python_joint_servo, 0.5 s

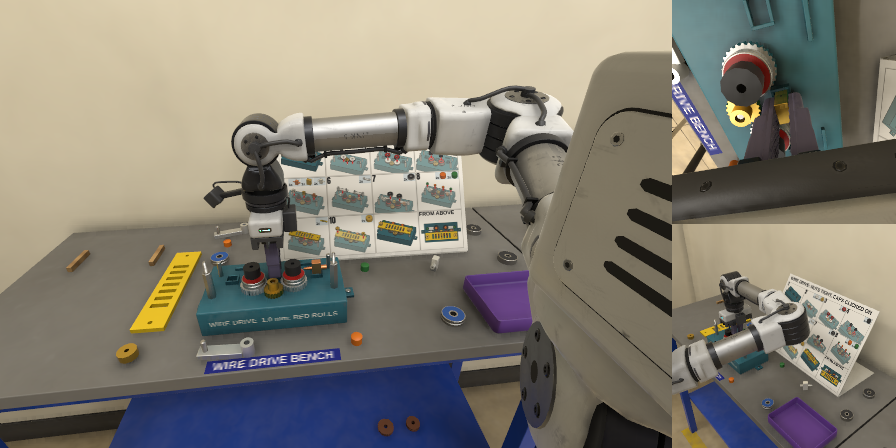R joints 25 102 -88 113 -79 87 -2, 623 242 74, 1 0 -100, 100 0 1, 11. Torso joints 605. Base. Camera 143 184 412, 88 -9 -47, -11 -99 -1
arm.servo_j([0.432, 1.777, -1.543, 1.970, -1.377, 1.519, -0.032])
arm.gripper.move(0.011)
torso.move(0.605)
base.move(0.000, 0.000, 0.000)

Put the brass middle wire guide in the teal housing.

arm.servo_j([0.430, 1.777, -1.547, 1.971, -1.381, 1.517, -0.030])
arm.gripper.move(0.026)
